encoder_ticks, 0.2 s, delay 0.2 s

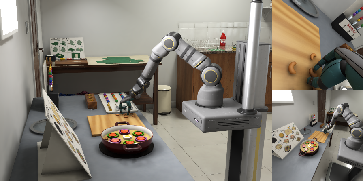R joints 29 45 -15 106 -63 -17 60, 450 -302 828, 0 0 -100, 88 -48 0, 11, tips 13 23 105, 13 55 105, 5 36 62. Torso joints 582. Base. Camera 782 1509 1424, -21 -95 -24, -98 21 0
2376,2565,1875,3250,1326,1853,2732,11,13,23,105,13,55,105,5,36,62,582,0,0,2048

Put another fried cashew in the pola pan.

2372,2567,1871,3251,1336,1850,2724,5,13,29,105,13,52,106,5,36,63,582,0,0,2048
